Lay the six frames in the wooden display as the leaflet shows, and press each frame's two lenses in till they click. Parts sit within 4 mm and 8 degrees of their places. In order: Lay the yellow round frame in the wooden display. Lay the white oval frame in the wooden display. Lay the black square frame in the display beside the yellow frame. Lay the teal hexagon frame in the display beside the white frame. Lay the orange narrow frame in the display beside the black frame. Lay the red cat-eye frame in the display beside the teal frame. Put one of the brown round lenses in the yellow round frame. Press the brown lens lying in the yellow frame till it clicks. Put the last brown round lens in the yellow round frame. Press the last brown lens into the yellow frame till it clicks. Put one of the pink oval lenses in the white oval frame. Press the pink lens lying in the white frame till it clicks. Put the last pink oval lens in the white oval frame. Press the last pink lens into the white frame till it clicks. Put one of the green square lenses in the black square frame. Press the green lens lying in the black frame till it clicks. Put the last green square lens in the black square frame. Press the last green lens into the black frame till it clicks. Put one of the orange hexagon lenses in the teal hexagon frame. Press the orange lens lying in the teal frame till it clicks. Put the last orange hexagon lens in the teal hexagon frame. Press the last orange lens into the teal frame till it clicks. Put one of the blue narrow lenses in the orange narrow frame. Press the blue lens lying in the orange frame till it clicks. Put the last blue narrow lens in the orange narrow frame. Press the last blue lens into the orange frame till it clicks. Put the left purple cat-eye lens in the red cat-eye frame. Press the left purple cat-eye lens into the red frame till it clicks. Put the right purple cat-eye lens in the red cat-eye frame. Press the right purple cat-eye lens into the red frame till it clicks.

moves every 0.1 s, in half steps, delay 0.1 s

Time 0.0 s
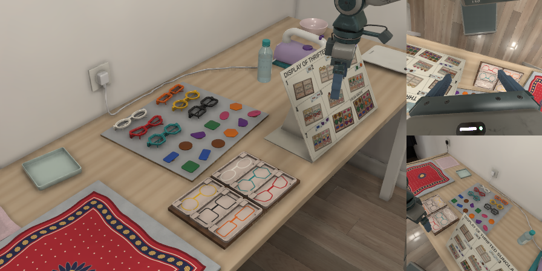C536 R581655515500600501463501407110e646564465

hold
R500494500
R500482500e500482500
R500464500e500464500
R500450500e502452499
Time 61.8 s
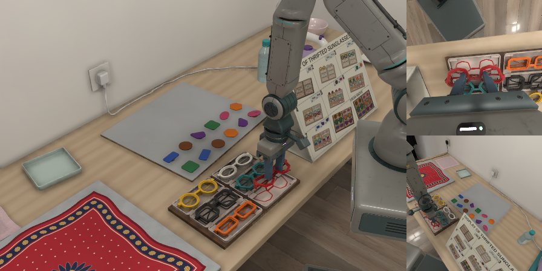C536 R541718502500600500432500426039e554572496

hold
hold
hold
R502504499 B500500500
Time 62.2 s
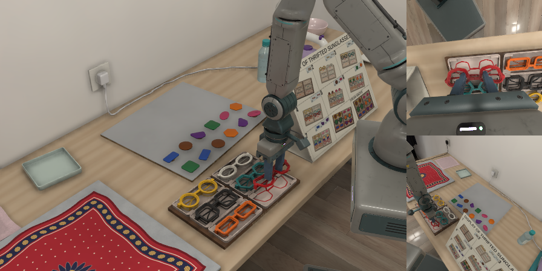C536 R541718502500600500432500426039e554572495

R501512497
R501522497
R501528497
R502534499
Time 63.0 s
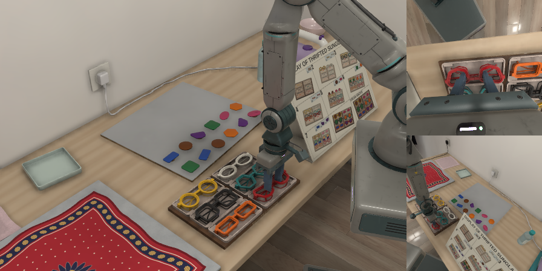C536 R541728501500600500432500426039e546581501

R500506500500500500519
hold
hold
hold
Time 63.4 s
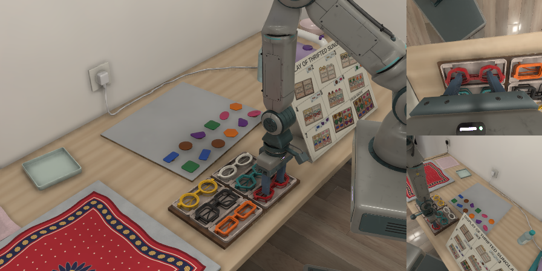C536 R541729501500600500432500426058e546582502

hold
hold
R500480500
R498462504
R486452519
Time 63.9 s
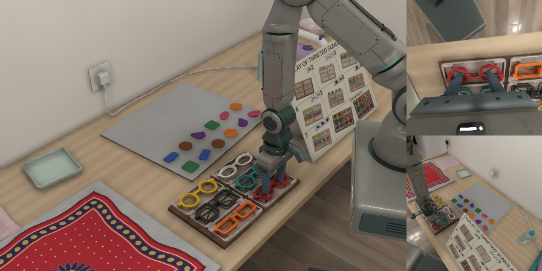C536 R541725501500600500432500426058e548579500

R472456541
R450472571
R434490597500500500497
R423502614
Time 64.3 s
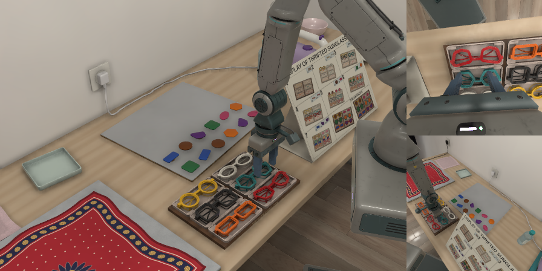C536 R532719514500600500432500426057e552576501

R418504620
R418506620
R420510619
R425518610
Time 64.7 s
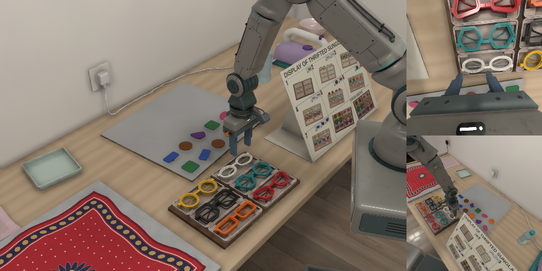C536 R516720539500600500432500426055e547584510

R435524596
R451526570
R469524546
R486518522
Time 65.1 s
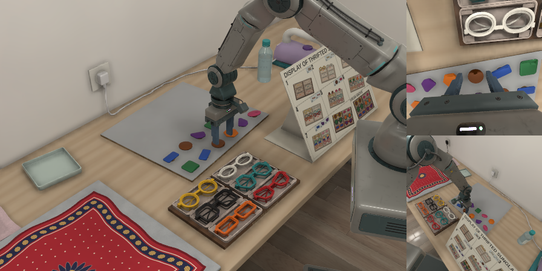C536 R506725555501600500432500426055e543595518

R495510506
R498504501
hold
hold
hold
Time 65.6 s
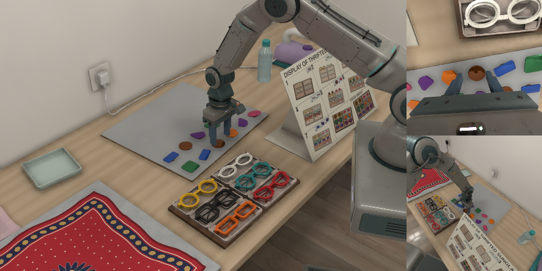C536 R506726556500600500432500426055e542597519

R496502498
R493506497
R493512497
R493516497
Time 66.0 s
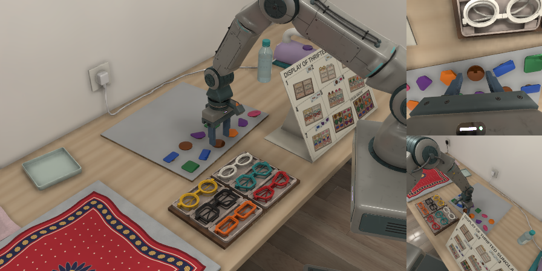C536 R505728556500600500432500426055e542598519

R496516498
R497514499
R500508500
hold
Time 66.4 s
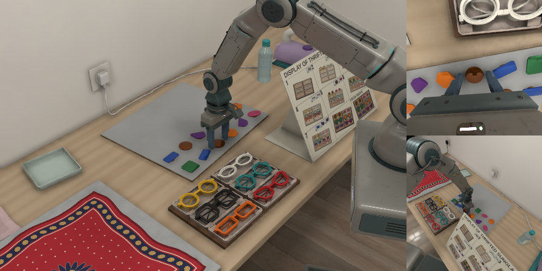C536 R504730556500600500432500426055e540600519

hold
R500500500500500500460
R500500500500500500460
R500500500500500500490
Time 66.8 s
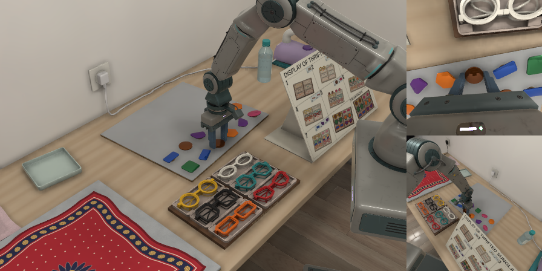C536 R504730556500600500432500426043e541600519

R500500500500500500490
R500500500500500500490
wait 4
R501482497
R499464488
R495446462
R489444432
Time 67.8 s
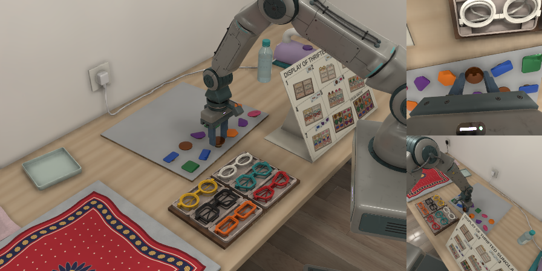C536 R504724553500600500432500426043e542595516

R485460398
R482482376
R480496363
R479500361
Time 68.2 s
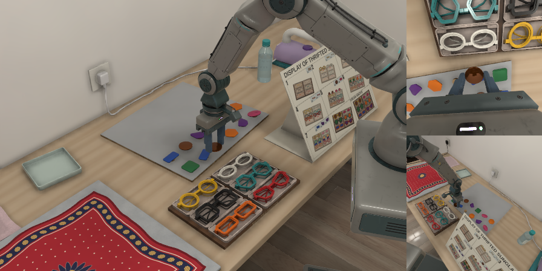C536 R500719529500600500432500426043e541588500

R484502368
R486504381
R488508409
R490512436
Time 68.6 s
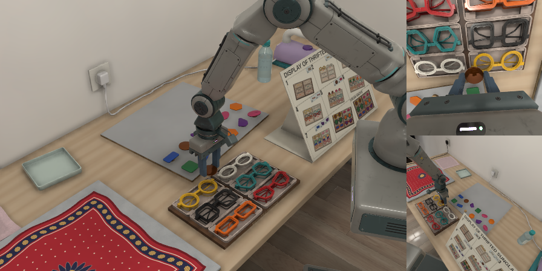C536 R496720505500600501432500426043e539587484

R496516466
R498516487
R499512498
R498508501
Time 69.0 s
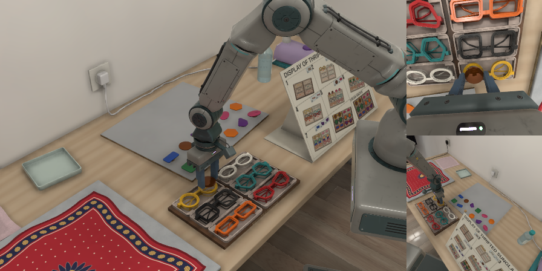C536 R495723500500600500432500426043e537589482

R500504500
hold
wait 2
R499502503
R501506504
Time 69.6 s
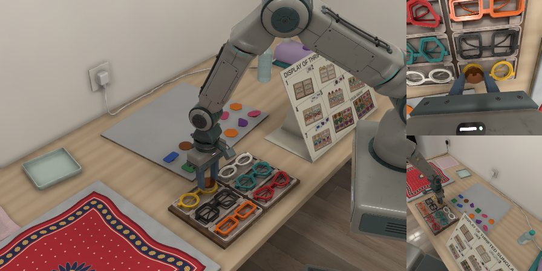C536 R495723500500600500432500426043e537590482

R501510504
R501512504
R499512503
R501510502
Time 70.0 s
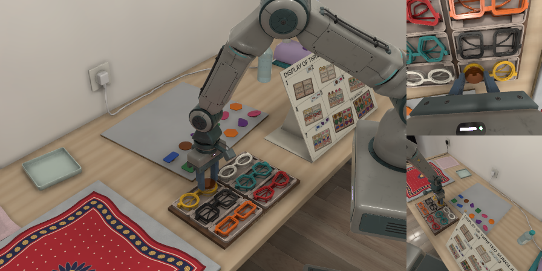C536 R495725501500600500432500426043e536591483

R500506500
R500502500500498500510
R500500500500498500509
R500500500500500500500
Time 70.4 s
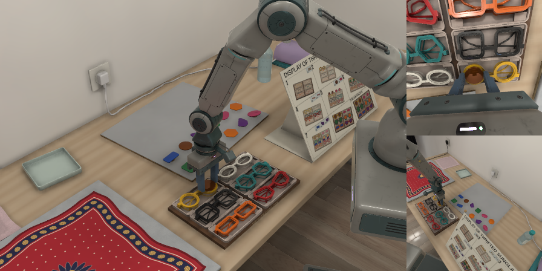C536 R495727501500600500433500426053e536592484

hold
hold
hold
R500494500
R500488500
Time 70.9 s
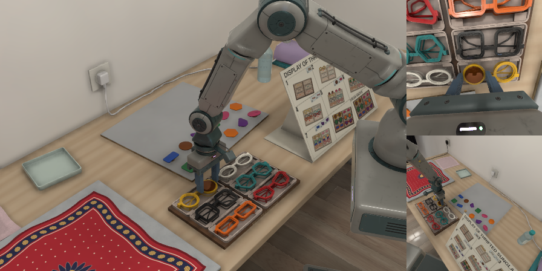C536 R495726501500600500433500426052e536592483

R500484500
R501488502500500500461
hold
R500500500
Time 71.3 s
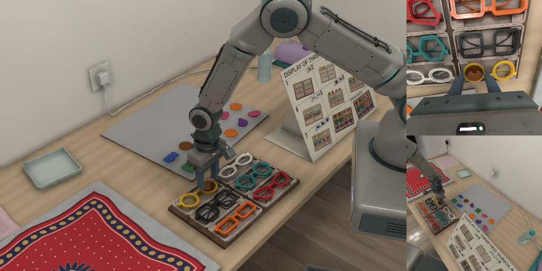C536 R495724501500600500433500426016e537590483

R500504500
R500510500
R500516500
R500520500
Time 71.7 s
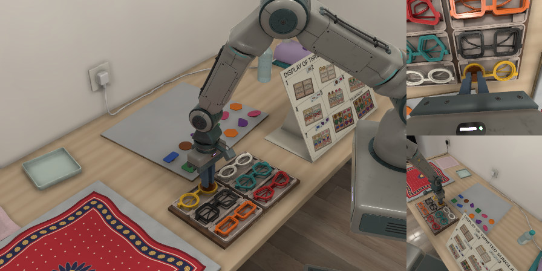C536 R495726501500600500433500426013e536591483

R500522500
R500528500
R500528500
hold
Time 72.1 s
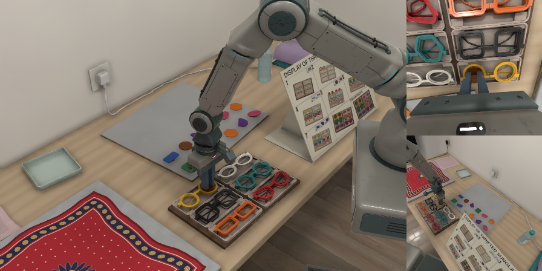C536 R495727501500600500433500426013e535592484

hold
R500510500
R499492503
R496468512
R491448528
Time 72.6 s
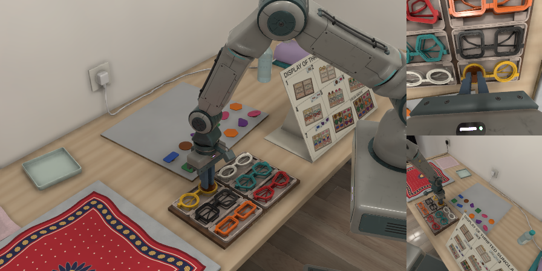C536 R495724502500600500433500426013e537591484

R479458558
R468484588500500500540
R458500612500500500540e485534559
R455502624498500501522e482544566
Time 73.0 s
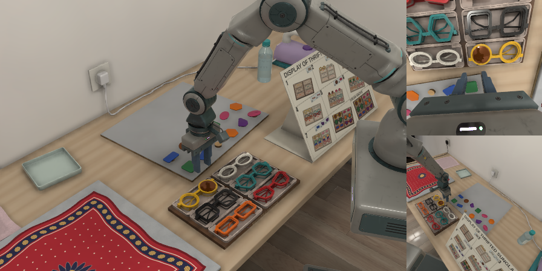C536 R489719519500600500433500426053e537591492

R454508627e481554571
R456514626500502500500e482562573
R461522609
R468524590
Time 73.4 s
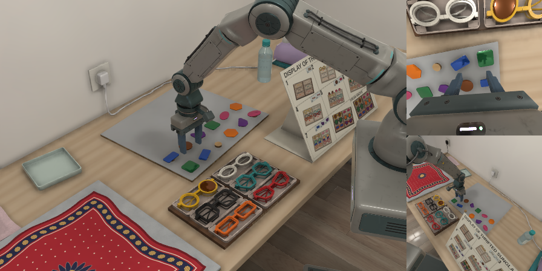C536 R481721544501600500432500427056e534603506

R477524562
R485522537
R493516515
R498508504
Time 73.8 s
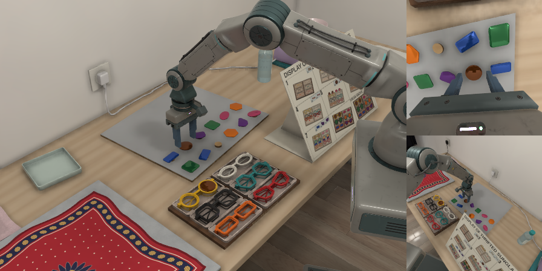C536 R478726553500600500432500427056e532612512

hold
R500500500
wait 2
R501508502
R501516502
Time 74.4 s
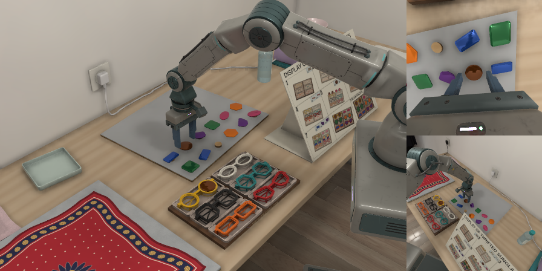C536 R478727553500600500432500427056e532612512

R501522502
R500518500
R500512500
hold
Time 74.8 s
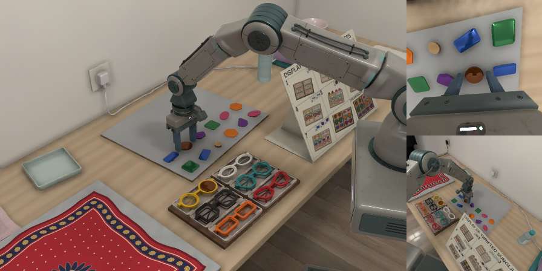C536 R478730553500600500432500427056e532615513

hold
R500500500500500500460
R500500500500500500460
R500500500500500500460
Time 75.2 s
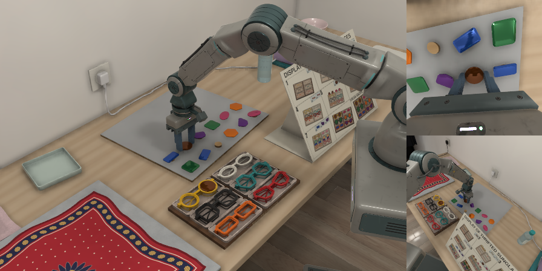C536 R478730553500600500432500427043e532615513

R500500500500500500490
R500500500500500500490
R500500500500500500490
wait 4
R501484497
R502464489
R503446466
R506442438
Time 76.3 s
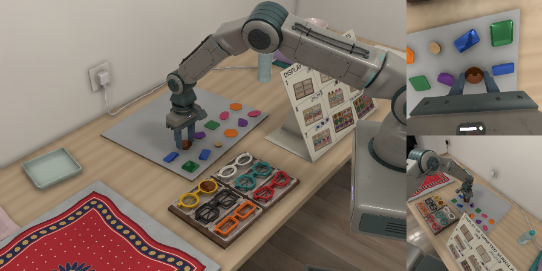C536 R478726552500600500432500427043e533609511

R509460404
R512482380
R513496367
R512498363
